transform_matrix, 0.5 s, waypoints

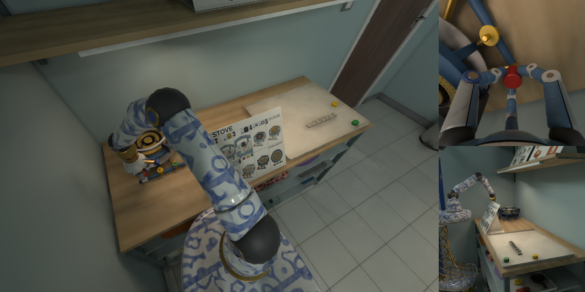R 533 232 858, 6 -1 -100, -53 85 -4, 25, tips 0 -18 145, 18 8 144, -20 11 146. Base. Camera 7 117 1600, 55 -28 -79, -46 -89 0
matrix: -0.845 -0.532 0.056 0.533 -0.533 0.846 -0.007 0.232 -0.044 -0.036 -0.998 0.858; gripper: 0.025; thumb: 0.000 -0.018 0.145; index: 0.018 0.008 0.144; middle: -0.020 0.011 0.146
base: 0.000 0.000 0.000

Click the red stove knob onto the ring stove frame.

matrix: -0.849 -0.525 0.056 0.533 -0.526 0.850 -0.008 0.231 -0.043 -0.036 -0.998 0.862; gripper: 0.029; thumb: 0.000 -0.020 0.145; index: 0.020 0.009 0.145; middle: -0.022 0.013 0.146
